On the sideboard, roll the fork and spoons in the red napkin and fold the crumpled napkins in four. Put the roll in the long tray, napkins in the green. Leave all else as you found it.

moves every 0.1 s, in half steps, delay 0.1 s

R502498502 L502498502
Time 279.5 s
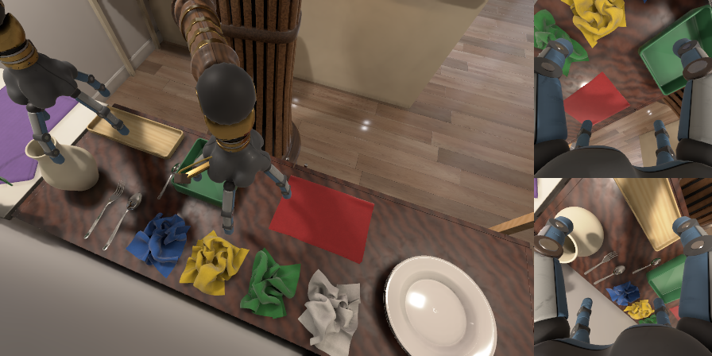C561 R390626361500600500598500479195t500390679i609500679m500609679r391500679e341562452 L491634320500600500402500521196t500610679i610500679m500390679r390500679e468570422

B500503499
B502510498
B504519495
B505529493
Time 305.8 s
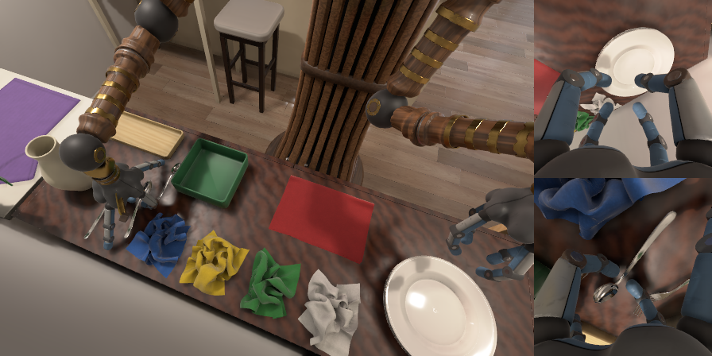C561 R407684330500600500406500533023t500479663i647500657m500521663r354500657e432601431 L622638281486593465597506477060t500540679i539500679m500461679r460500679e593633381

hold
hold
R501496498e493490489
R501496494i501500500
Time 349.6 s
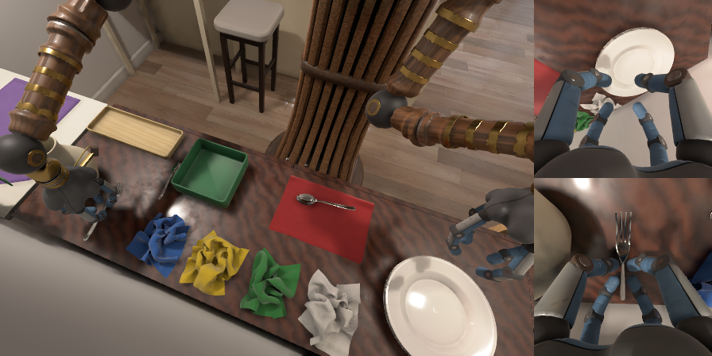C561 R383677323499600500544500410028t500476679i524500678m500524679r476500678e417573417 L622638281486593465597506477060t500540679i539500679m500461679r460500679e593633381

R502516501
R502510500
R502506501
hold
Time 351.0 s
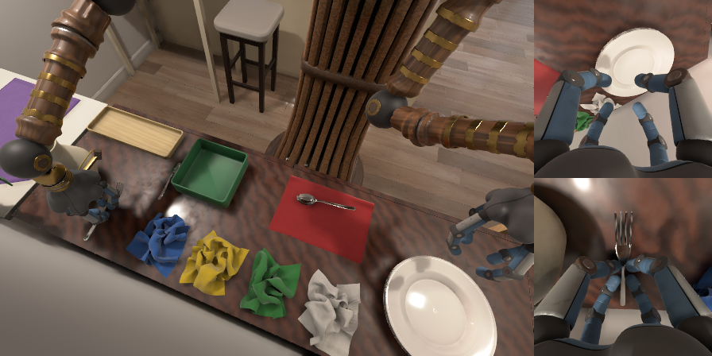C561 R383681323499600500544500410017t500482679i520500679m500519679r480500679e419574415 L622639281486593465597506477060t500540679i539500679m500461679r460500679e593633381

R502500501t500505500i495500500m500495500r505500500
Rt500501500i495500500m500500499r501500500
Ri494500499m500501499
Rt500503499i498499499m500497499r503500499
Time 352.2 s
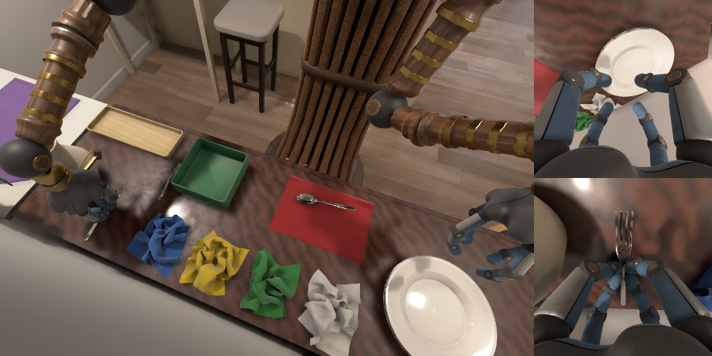C561 R383681323499600500544500410011t500486679i516501679m501516679r485499679e419574415 L622639281486593465597506477060t500540679i539500679m500461679r460500679e593633381

R502486501i496498498r502502499
R502482501
R502482501
R502484501
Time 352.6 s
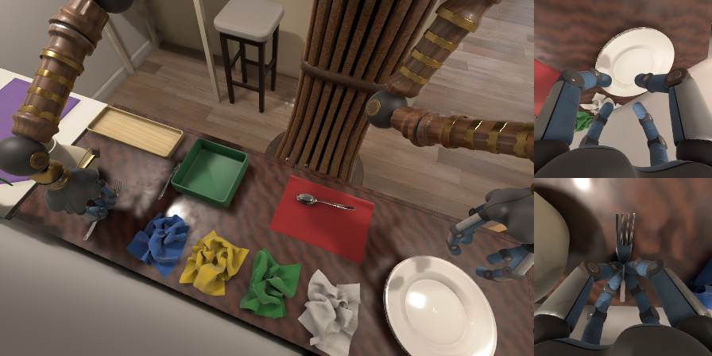C561 R383678323499600500544500410009t500486679i516501679m501515679r486500679e418574416 L622638281486593465597506477060t500540679i539500679m500461679r460500679e593633381

R502490501
R502494501
hold
Ri496497498m499499499r501500500
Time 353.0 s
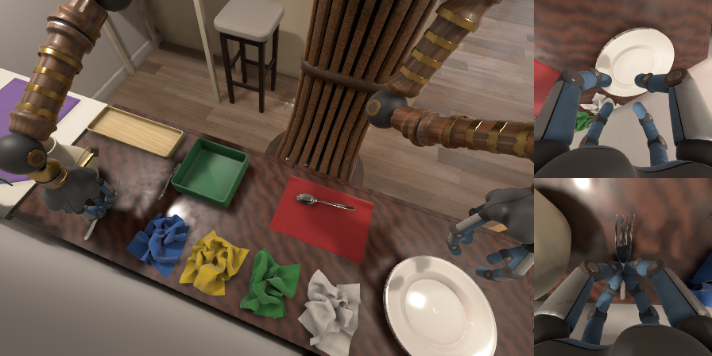C561 R383677323499600500544500410008t500486679i516501679m501513678r486501678e418573417 L622639281486593465597506477060t500540679i539500679m500461679r460500679e593633381

hold
R503494505
R507492511
R509490522
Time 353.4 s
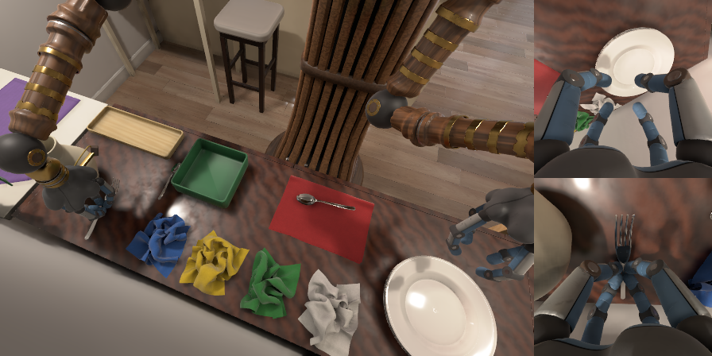C561 R383676324499600500544500410007t500486679i516501679m501513678r486500679e417573417 L622639281486593465597506477060t500540679i539500679m500461679r460500679e593633381

R514488532e490494529
R517488539e488494538
R519490545e490500545
R520496549e492504547
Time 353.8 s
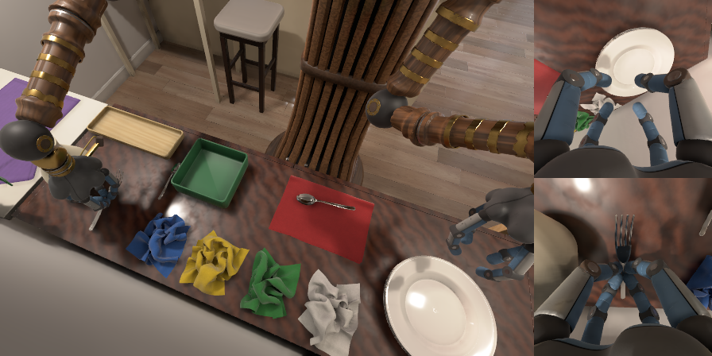C561 R386675331499600500544500410007t500486679i516501679m501513678r486500679e415572426 L622639281486593465597506477060t500540679i539500679m500461679r460500679e593633381

R520498549r500499499
R522498548
R522498548
R520496549m500500501r502500499
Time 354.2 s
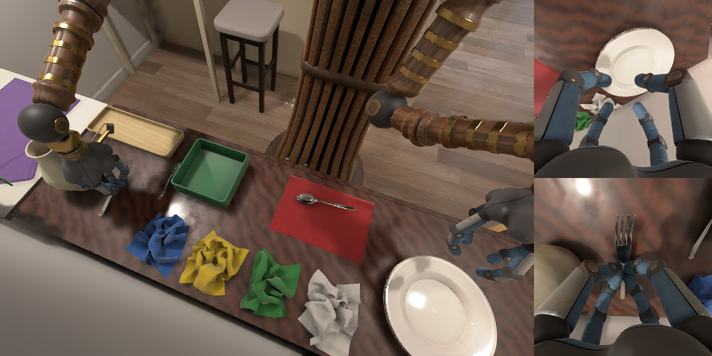C561 R390675342499600500544500410007t500486679i516501679m500513677r486500678e413573438 L622639281486593465597506477060t500540679i539500679m500461679r460500679e593633381

R520496549
R520498549e499498541
R520498549e499496541
R518496549
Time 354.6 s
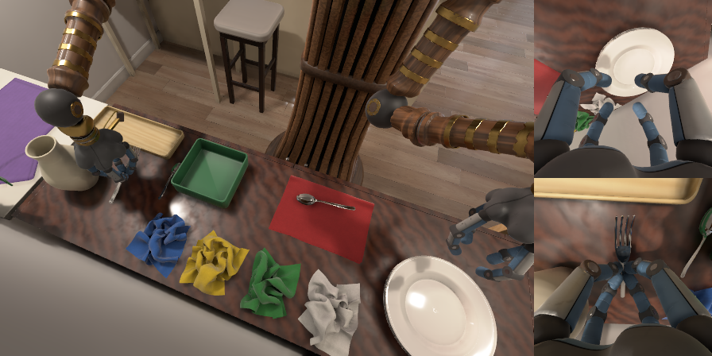C561 R394674353499600499544500410007t500486679i516501679m501513678r487500677e413573450 L622638281486593465597506477060t500540679i539500679m500461679r460500679e593633381

R520498549
R518498543
R514498536
R510498524
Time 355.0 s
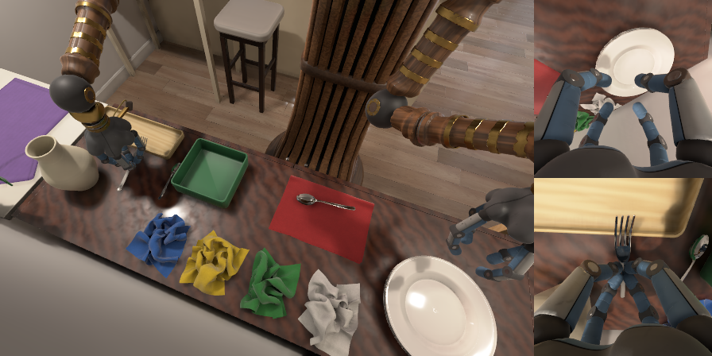C561 R397674363499600499544500410007t500486679i516501679m501513678r487500677e414574461 L622638281486593465597506477060t500540679i539500679m500461679r460500679e593633381

R507496513
hold
R502498501
hold
hold
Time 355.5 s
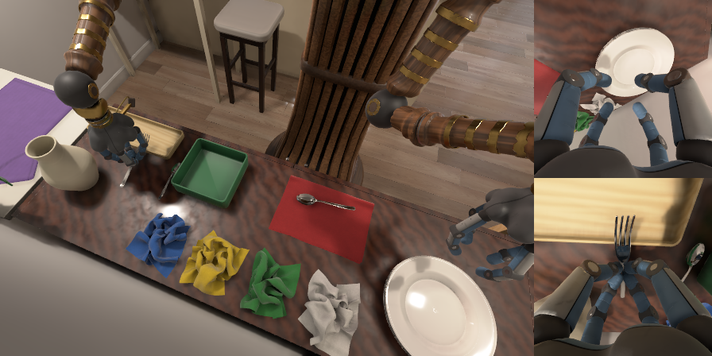C561 R398675365499600500544500410007t500486679i516501679m501513678r487500677e415574464 L622639281486593465597506477060t500540679i539500679m500461679r460500679e593633381

R502500501
R502502501
R502502501
R502502500
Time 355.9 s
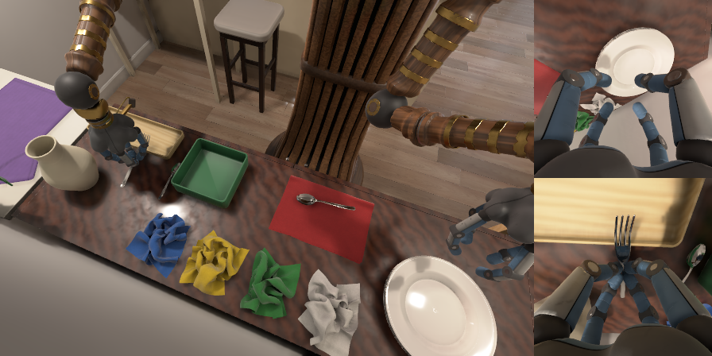C561 R398675365499600500544500410007t500486679i516501679m501513678r487500677e415574464 L622639281486593465597506477060t500540679i539500679m500461679r460500679e593633381

hold
hold
hold
Rt500501499i498499499
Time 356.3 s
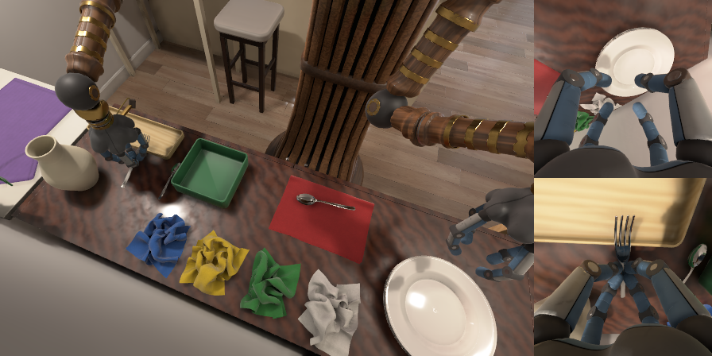C561 R398676365499600500544500410007t500486679i516501679m501513679r487500677e415574464 L622639281486593465597506477060t500540679i539500679m500461679r460500679e593633381

Rt500499500i499500500r501500500
Ri501500500m500501500r499500500
Rt500499500i502500500m500502500r498500500
Rt500498500i503500500m500503500r497500500
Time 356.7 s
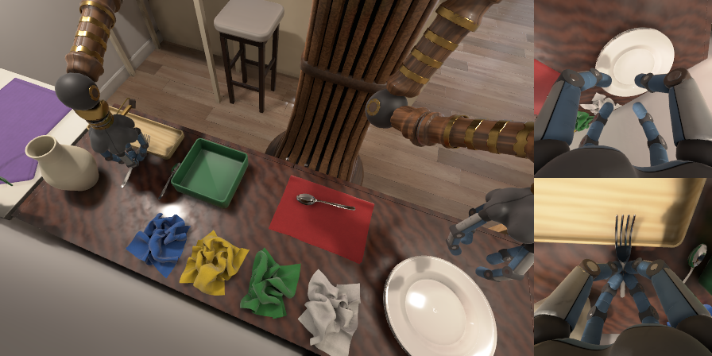C561 R398676365499600500544500410009t500485680i517502680m501513679r487500677e415574464 L622639281486593465597506477060t500540679i539500679m500461679r460500679e593633381

Rt500497500i503500500m500504500r496500500
Rt500493500i506499500m500508501r492500501
Ri504499499m500507500
hold
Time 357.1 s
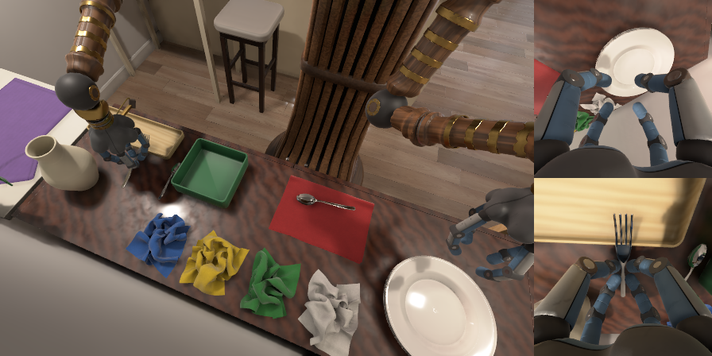C561 R398676365499600500544500410020t500479679i521501679m501519679r481500678e415574464 L622639281486593465597506477060t500540679i539500679m500461679r460500679e593633381

Ri501499500
Rt500500499
hold
Rr499500501
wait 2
R502498501502500500500
R502498501503500497500
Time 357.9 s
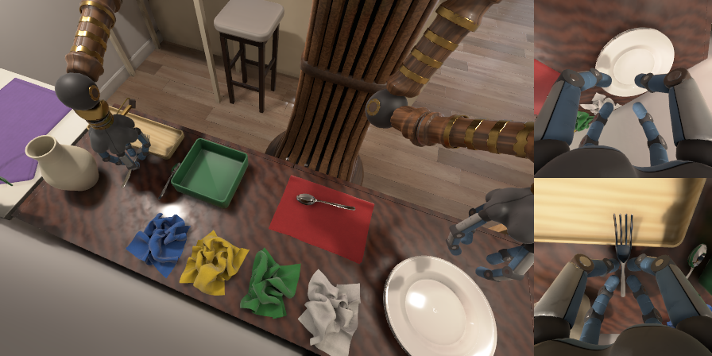C561 R398676365500600500544500410025t500477678i523500679m501523678r477500679e415574464 L622639281486593465597506477060t500540679i539500679m500461679r460500679e593633381

R502500500507500496500
R500500498511500495500
R500500498515500494500
R501502496517500494500e491488443
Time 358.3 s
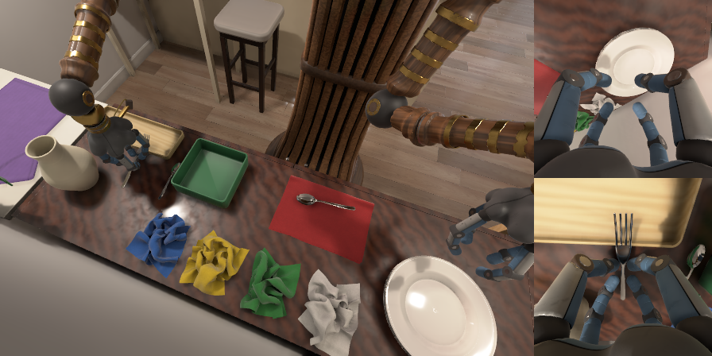C561 R398676365503600507544505410025t500477678i523500679m501523678r477500679e414574459 L622639281486593465597506477060t500540679i539500679m500461679r460500679e593633381

R503502497517500494500
R501500498513500495500
R502500500510500498500
R502498501506500499500
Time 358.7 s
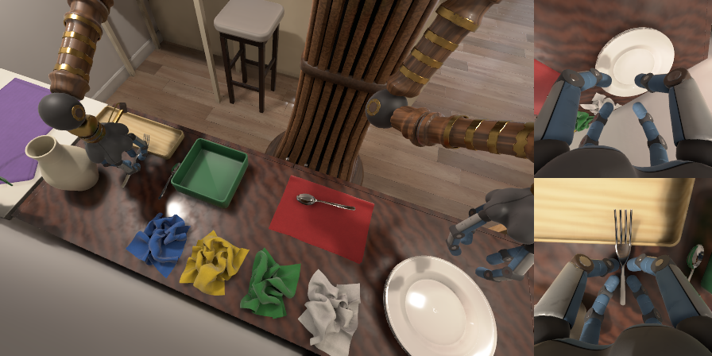C561 R398677365508598518544513411025t500477678i523500679m501523678r477500679e412572449 L622639281486593465597506477060t500540679i539500679m500461679r460500679e593633381

hold
hold
hold
Rt500504501i495500500m499496501r506500500
hold
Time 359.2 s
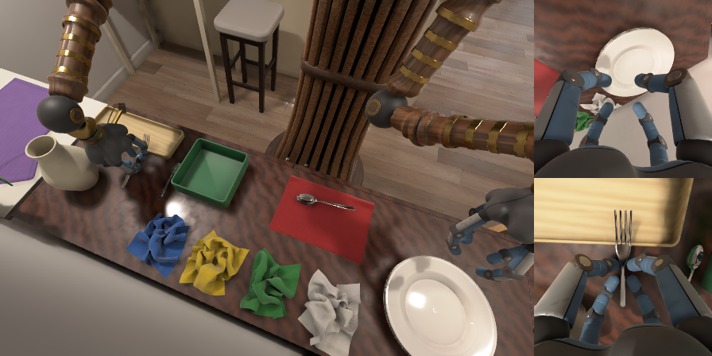C561 R398677365508598520544514411025t500478679i523500679m501522678r477500679e412572447 L622639281486593465597506477060t500540679i539500679m500461679r460500679e593633381

Rt500505500i495500500m500495500r506500499
R502498501t500506499i494500499m500494499r507500499
Rt500506500i494500500m500494500
Rt500501500i497500500m500499500r500501500
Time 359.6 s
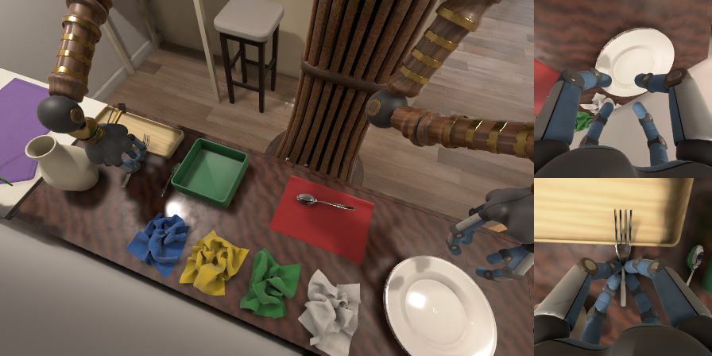C561 R398677365508598520544514411014t500484679i517500679m500518679r484499680e412572447 L622639281486593465597506477060t500540679i539500679m500461679r460500679e593633381

Rt500502498i495499497m499495497r505501497
Rm499494496
Rt500503498i496499497m499495497
Ri497499498m499497498
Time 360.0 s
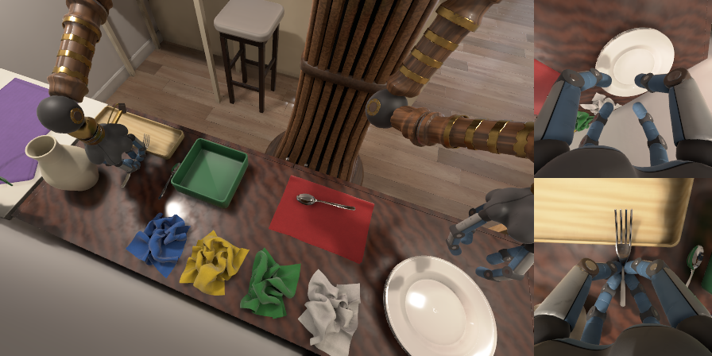C561 R398677365508598520544514411012t500484679i516501679m501516679r485499679e412572447 L622639281486593465597506477060t500540679i539500679m500461679r460500679e593633381

hold
hold
R502496501
R502494501
R502488501497500503500
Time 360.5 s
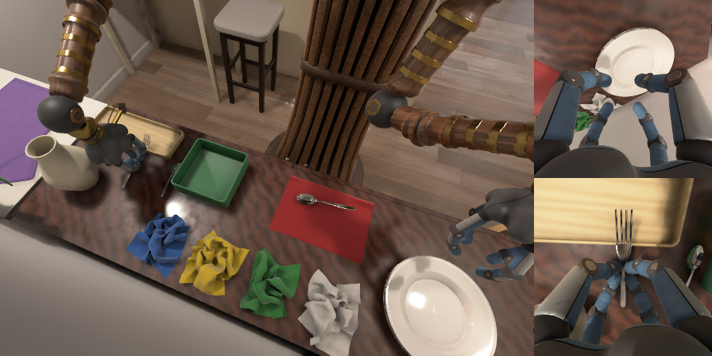C561 R398677365508598520544514411012t500484679i516501679m501516679r485499679e412572447 L622639281486593465597506477060t500540679i539500679m500461679r460500679e593633381

R502484501495500503500
R502482501494500501500i496498498m498496498r504502498
R502482501492500502500
R502480501493500504500
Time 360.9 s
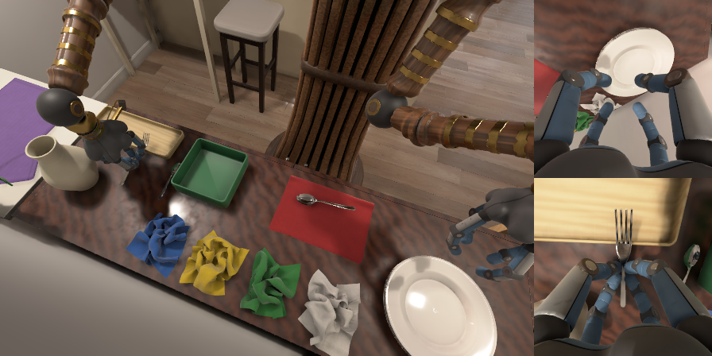C561 R398674365506599516544511411012t500484679i516501679m501516679r485499679e412571450 L622639281486593465597506477060t500540679i539500679m500461679r460500679e593633381

R502480501493500504500
R503482503492500502500
R503484503494500501500
R502488501
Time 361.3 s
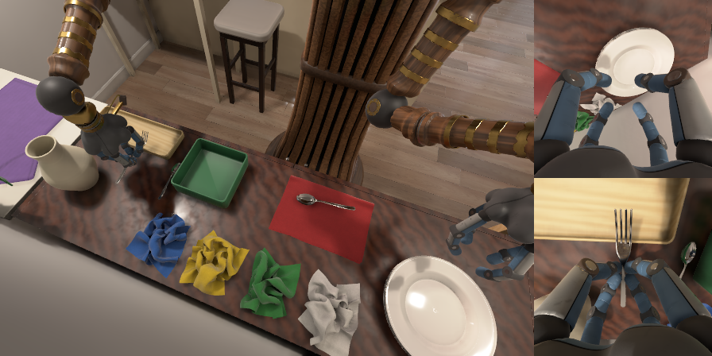C561 R398671365504599510544507410012t500484679i516501679m501516679r485499679e412570456 L622639281486593465597506477060t500540679i539500679m500461679r460500679e593633381

R502492500498500500500
Ri497497498m497497498r505503497
hold
R502498501
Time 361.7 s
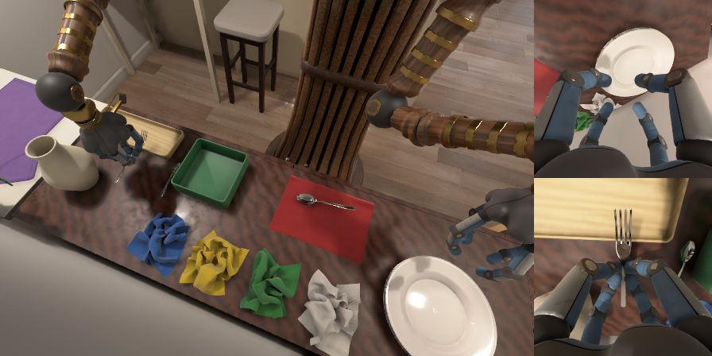C561 R398669365504600509544506410012t500484679i516500679m501516678r485499679e412570457 L622639281486593465597506477060t500540679i539500679m500461679r460500679e593633381

hold
hold
R504494501
R504490501500502502500
R506484499499504502500
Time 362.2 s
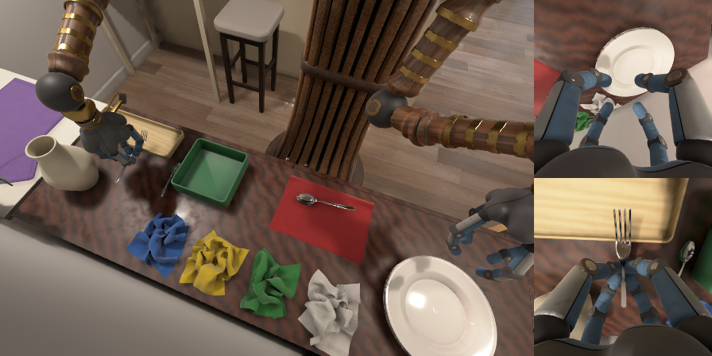C561 R398669365504600509544506410013t500484679i516500678m501517678r485499678e412570457 L622639281486593465597506477060t500540679i539500679m500461679r460500679e593633381

R510478498496506501500
R510470500496506501500e496488507
R514464499497508503500
R523462495497512503500
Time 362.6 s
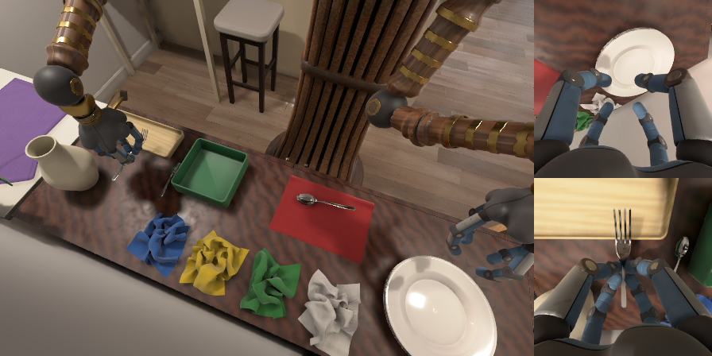C561 R399665364503600507540505409013t500484679i516500678m501517678r485499678e412568460 L622639281486593465597506477060t500540679i539500679m500461679r460500679e593633381

R537466491497516503500
R556478487499520502500
R572488483498522500500
R578494482498522500500e507518484
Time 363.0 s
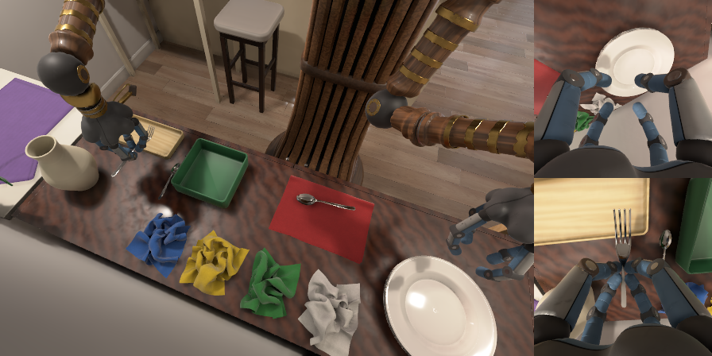C561 R407658362501600504529504404013t500484679i516500678m501517678r485499678e412568461 L622638281486593465597506477060t500540679i539500679m500461679r460500679e593633381

R578498482500522502500e505518478
R578500482500522502500r504502498e507524476
R580500481498522500500e511530475
R580498481498522500500e511528475
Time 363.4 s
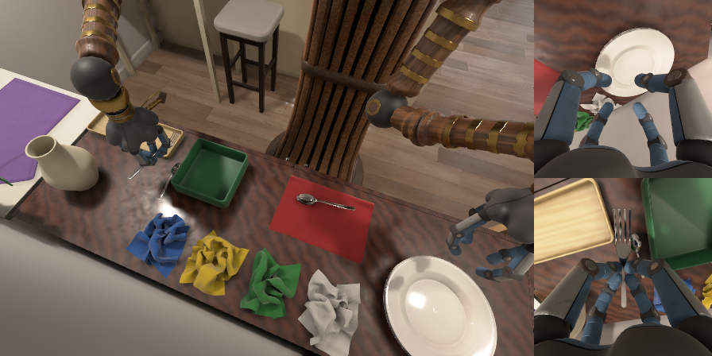C561 R424658358500600503511503401013t500484679i516500678m501517678r485499678e413573458 L622639281486593465597506477060t500540679i539500679m500461679r460500679e593633381

R576498484500522500500
R576498484500522500500
R576498482499522502500
R576498482500520502500
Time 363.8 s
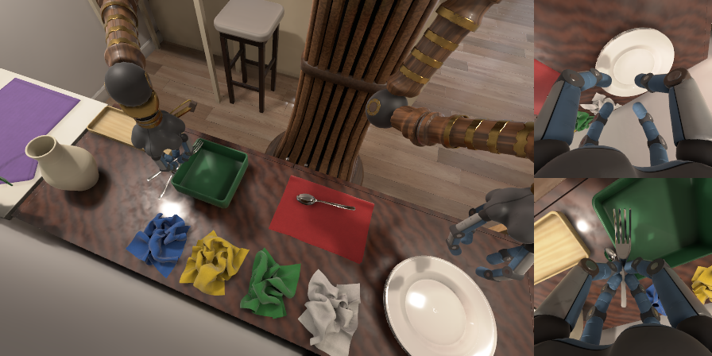C561 R441658353500600503494503400013t500484679i516500678m501517678r485499678e416579453 L622639281486593465597506477060t500540679i539500679m500461679r460500679e593633381

R576498482500520500500
R578498482498522500500e520532461
R580498483498524500500e523532456
R580498483499522502500e524534455
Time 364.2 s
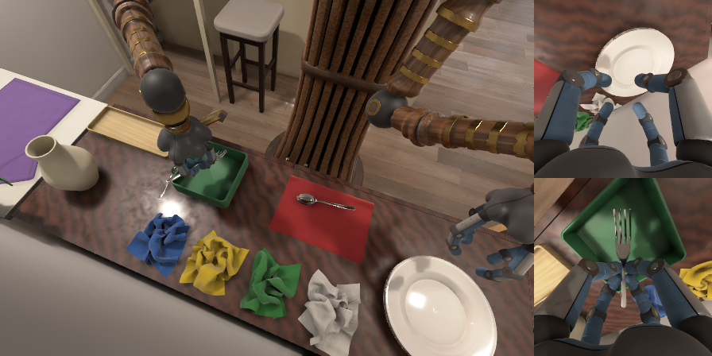C561 R458658349499600502477502403013t500484679i516500678m501517678r485499678e420587445 L622639281486593465597506477060t500540679i539500679m500461679r460500679e593633381

R578498482499520502500e528534452
R576498482500522500500e530534452
R574498485500522500500e532534453
R576500484499520502500e527522449
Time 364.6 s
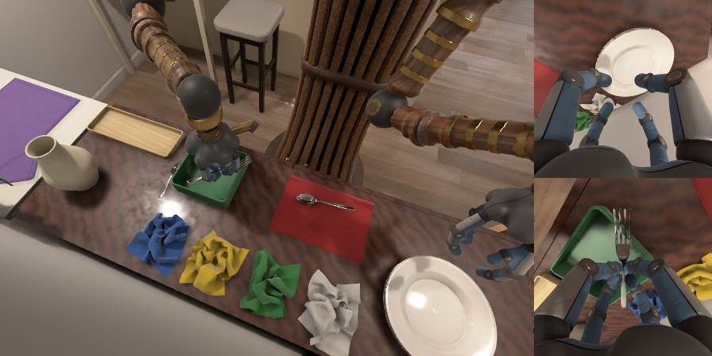C561 R473658345498600502462501407013t500484679i516500678m501517678r485499678e426594435 L622638281486593465597506477060t500540679i539500679m500461679r460500679e593633381

R576500482499522502500e514500437
R578498482498522500500e518502436
R580498481498522500500e522504435
R578498484498522500500e523498433
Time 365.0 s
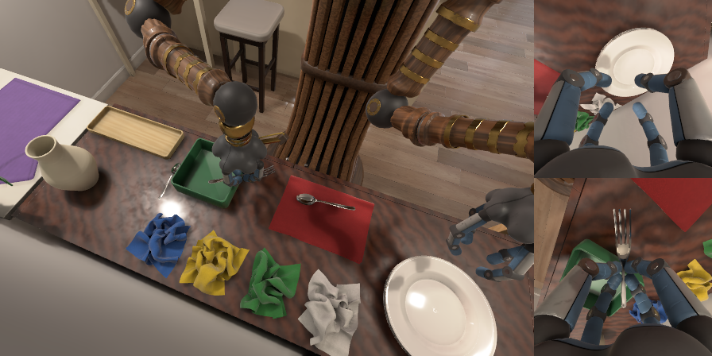C561 R489658341497600502447500415012t500484679i516500678m501517678r485499678e431597422 L622639281486593465597506477060t500540679i539500679m500461679r460500679e593633381

R576498484498522500500e520488429
R576498484498522500500e522486429
R574498483498522500500e534500435
R574498483500522500500e534494433
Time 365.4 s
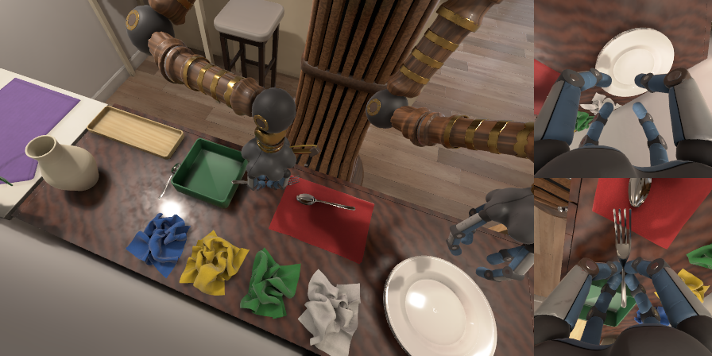C561 R509658337496600501431498427012t500484679i516500678m501517678r485499678e436595407 L622639281486593465597506477060t500540679i539500679m500461679r460500679e593633381

R574500485500520500500e538494434
R574502485498520500500e549508445
R573504485498518500500e555520454
R571504486498514500500e550508451
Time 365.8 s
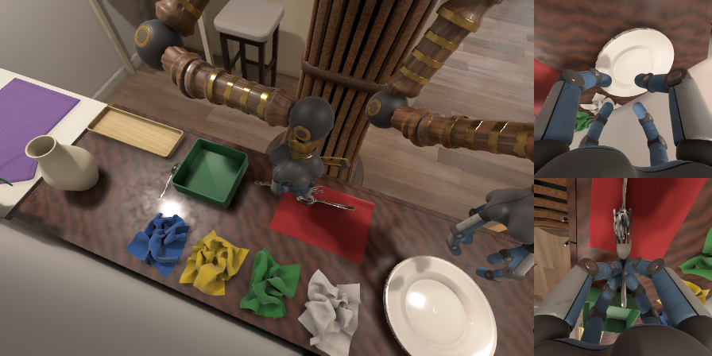C561 R523659333495600502422498438012t500484679i516500678m501517678r485499678e445596393 L622639281486593465597506477060t500540679i539500679m500461679r460500679e593633381

R567508488499512502500e540484441
R563510487499510502500e543486445
R563510487498510500500e550504460
R563512489498510500500e554512467
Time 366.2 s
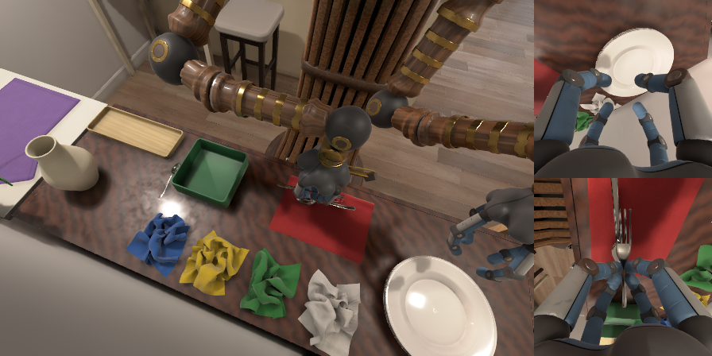C561 R538660329493600502415496447012t500484679i516500678m501517678r485499678e456595380 L622639281486593465597506477060t500540679i539500679m500461679r460500679e593633381

R559516490498510500500e555512471
R543526492500506500500
R526532496500504500500
R511534502
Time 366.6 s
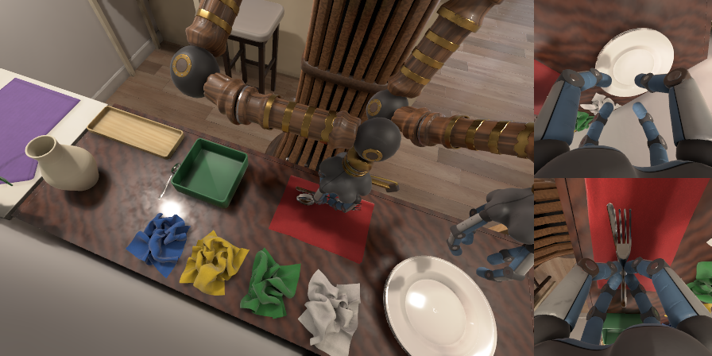C561 R553665326492600503411495454012t500484679i516500678m501517678r485499678e467598374 L622639281486593465597506477060t500540679i539500679m500461679r460500679e593633381

R502532501
R499524502
R499518502
R499512502
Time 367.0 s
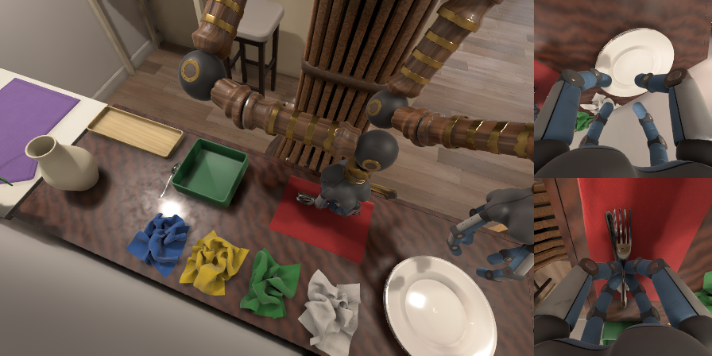C561 R554672326492600503411495455012t500484679i516500678m501517678r485499678e470601376 L622639281486593466597506477060t500540679i539500679m500461679r460500679e593633381

R500506502e498496499
R500502502
hold
hold
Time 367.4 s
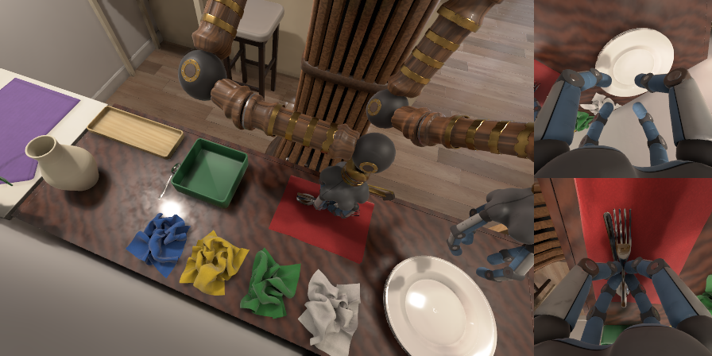C561 R554674326492600503411495455012t500484679i516500678m501517678r485499678e469601376 L622639281486593465597506477060t500540679i539500679m500461679r460500679e593633381

hold
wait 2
R497498503
hold
R499500502
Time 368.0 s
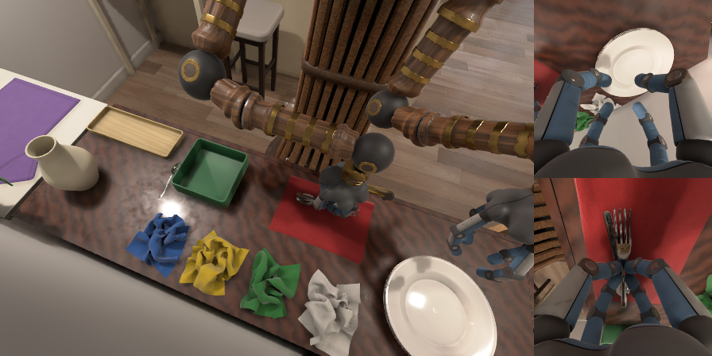C561 R554674326492600503411495455012t500484679i516500678m501517678r485499678e469601376 L622639281486593466597506477060t500540679i539500679m500461679r460500679e593633381

hold
hold
R501502504
R499506504
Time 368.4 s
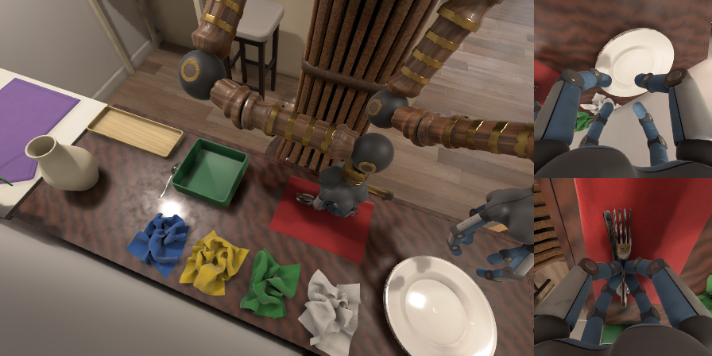C561 R554675326492600503411495455012t500484679i516500678m501517678r485499678e469601376 L622639281486593466597506477060t500540679i539500679m500461679r460500679e593633381

R499506502
R500506502
hold
hold
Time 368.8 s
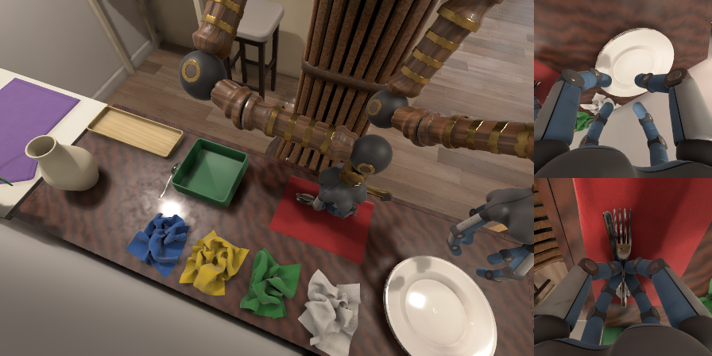C561 R554676326492600503411495455012t500484679i516500678m501517678r485499678e469602377 L622639281486593465597506477060t500540679i539500679m500461679r460500679e593633381

hold
Rt500502499i498499499m499498499r502501499
Rt500501500i499500500m500499500r501500500
Rt500499500i501500500m500501500r499500500
Rt500498500i502500500m500502500r498500500
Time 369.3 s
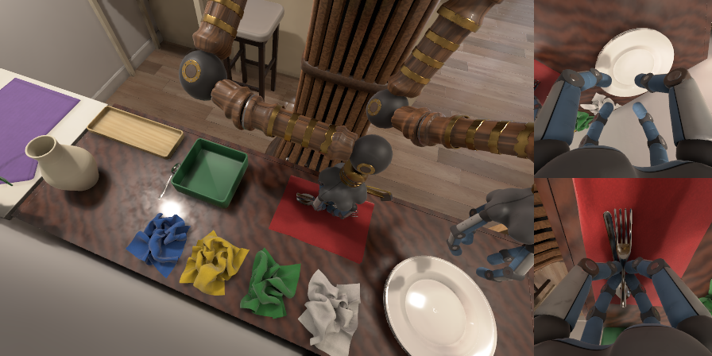C561 R554676326492600503411495455013t500484679i517501679m501517679r484499679e469602377 L622639281486593465597506477060t500540679i539500679m500461679r460500679e593633381

Rt500497500i503499500m499503500r497500500
Rt500496500i503499500m499503500r496500500
Rt500494500i505500500m499505500r494501500
Rr495501500
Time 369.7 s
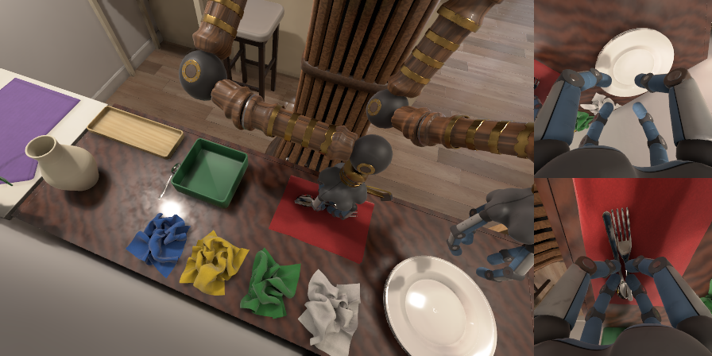C561 R554676326492600503411495455020t500480679i520500679m501520678r481499679e469602377 L622639281486593465597506477060t500540679i539500679m500461679r460500679e593633381

Rr496501500
Ri502500500
hold
hold
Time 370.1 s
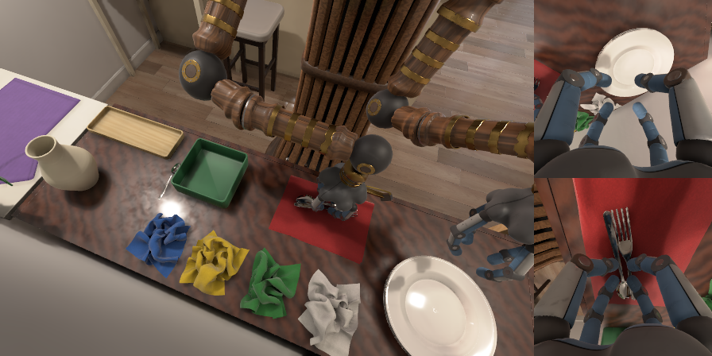C561 R554676326492600503411495455027t500476679i523500679m500523678r477500679e469602377 L622639281486593466597506477060t500540679i539500679m500461679r460500679e593633381

R499494502
R499488502
R499478502
R497470503
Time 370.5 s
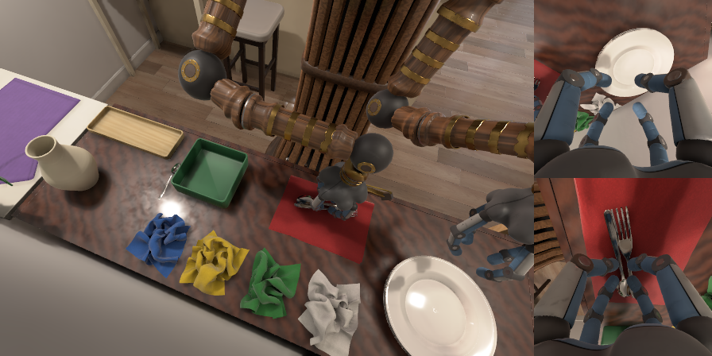C561 R554675326492600503411495455027t500476679i524500679m500523678r477500679e469601377 L622639281486593466597506477060t500540679i539500679m500461679r460500679e593633381

R497466503
R497466505e493486489
R499476504
hold
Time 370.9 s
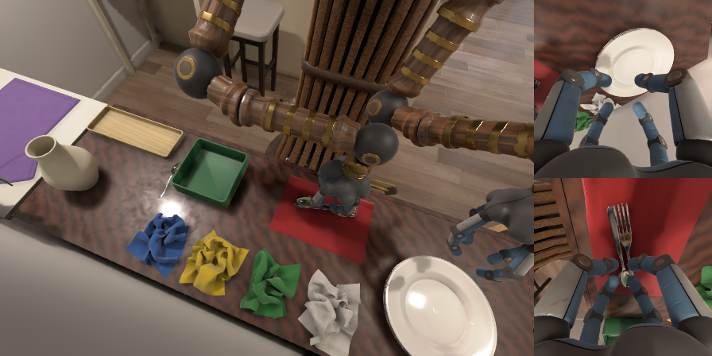C561 R553668327492600503411494455027t500476679i524500679m500523678r477500679e468599375 L622639281486593465597506477060t500540679i539500679m500461679r460500679e593633381

hold
hold
R476480502501496496500t500501500i499500500
R453460503502490491500m500499500r501500500
R443456503502488489500t500503498i496500498m500496498r504500498
